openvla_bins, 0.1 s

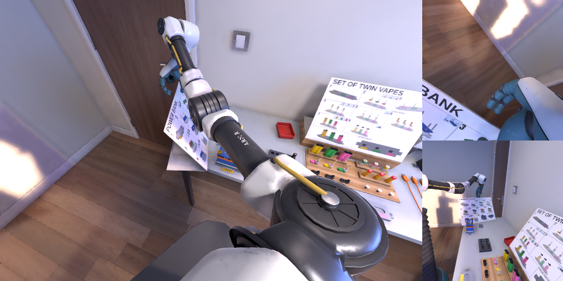R -159 -220 680, 15 65 74, -99 8 13, 44, tips 15 18 124, 23 76 125, 6 76 125, -10 40 66, -21 39 60. Base. Head -39 47. Camera 646, 2 -66 -75

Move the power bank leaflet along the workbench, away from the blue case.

129 131 132 128 128 128 116 128 128 128 128 128 128 128 128 128 128 128 128 128 128 128 128 128 128 128 128
